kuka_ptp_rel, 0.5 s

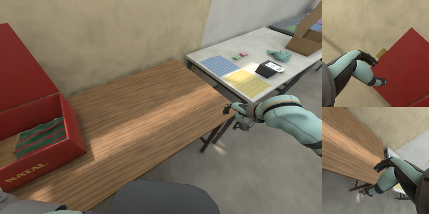R joints 25 64 -25 132 73 -90 69, 407 -238 1023, 0 0 -100, 97 25 0, 62, tips 12 2 105, 18 76 105, 4 76 105. L joints 23 60 63 101 70 -117 35, 317 705 1311, 40 33 -86, -66 -54 -52, 48, tips 13 -9 105, 18 -70 105, 3 -70 105. Torso joints 340. Base. Head 6 49. Camera 90 9 1465, 63 7 -78, 10 -99 0

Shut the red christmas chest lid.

R: PTP_REL {A1 0.00, A2 0.09, A3 0.08, A4 0.09, A5 0.09, A6 -0.01, A7 0.04}
R: GRIP(61.5)
L: PTP_REL {A1 -1.22, A2 0.32, A3 3.20, A4 0.01, A5 0.71, A6 -1.19, A7 -0.64}
L: GRIP(47.9)
SET_base({forward 0.8, left -1.2, turn_left -1.60})
